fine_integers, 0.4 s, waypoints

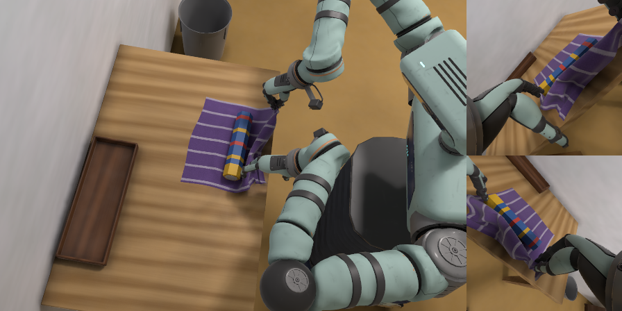R 462 -131 849, -18 1 -98, 98 -7 -18, 0, tips 13 34 105, 19 43 106, 3 38 105. L 461 45 815, 0 0 -100, -100 -3 0, 81, tips 12 11 103, 18 -89 104, 4 -90 105. Base. Camera 567 430 1762, -2 -40 -91, -98 -15 9
46208,-13103,84868,-21979,-20506,1865,0,1274,3421,10528,1896,4256,10568,322,3834,10489,46089,4458,81498,-22574,21804,49,8060,1219,1057,10318,1794,-8886,10433,355,-8991,10532,0,0,0

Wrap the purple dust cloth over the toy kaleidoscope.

46169,-13101,84753,-21961,-20506,1842,0,1793,6929,8504,1396,1803,9170,436,2788,9858,46050,4497,81462,-22587,21803,25,8060,1230,990,10343,1801,-8909,10427,360,-9012,10529,3,8,2
